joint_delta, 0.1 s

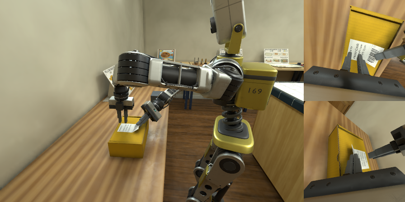R joints 55 14 -87 99 -153 27 -31, 401 186 103, 31 86 -41, 54 19 82, 0. L joints 109 43 -122 97 -79 69 -22, 472 224 129, 2 1 -100, -94 -34 -3, 18. Torso joints 466. Base. Camera 60 749 517, 39 -83 -40, -91 -42 -1

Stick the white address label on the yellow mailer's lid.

R500500500500501500500499 L492500497501493492504500 B500500500
